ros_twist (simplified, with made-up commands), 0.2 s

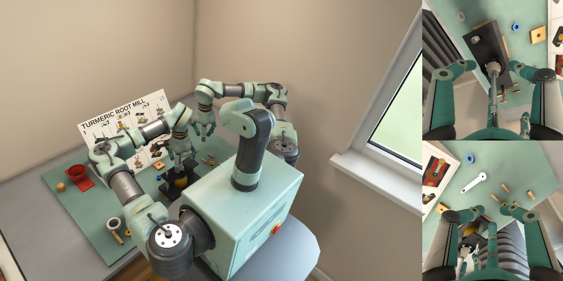R 456 -295 164, 0 0 -100, -96 -28 0, 33, tips 0 -25 147, 20 12 146, -21 12 146. L 399 -109 161, 0 0 -100, 99 14 0, 66, tips 0 41 147, 36 -21 147, -35 -20 147. Base. Camera -207 390 986, 50 -56 -67, -70 -71 6

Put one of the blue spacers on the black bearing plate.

right_twist: {linear: {x: 0.064, y: 0.177, z: -0.027}, angular: {x: 0.00, y: 0.00, z: 0.00}}
right_gripper: {position: 0.035}
right_thumb: {thumb_x: 0.000, thumb_y: 0.000, thumb_z: 0.000}
right_index: {index_x: 0.000, index_y: 0.000, index_z: 0.000}
right_middle: {middle_x: 0.000, middle_y: 0.000, middle_z: 0.000}
left_twist: {linear: {x: -0.078, y: 0.133, z: 0.089}, angular: {x: 0.01, y: 0.01, z: -0.04}}
left_gripper: {position: 0.066}
left_thumb: {thumb_x: 0.000, thumb_y: 0.000, thumb_z: 0.000}
left_index: {index_x: 0.000, index_y: 0.000, index_z: 0.000}
left_middle: {middle_x: 0.000, middle_y: 0.000, middle_z: 0.000}
cmd_vel: {linear: {x: 0.000, y: 0.000}, angular: {z: 0.00}}
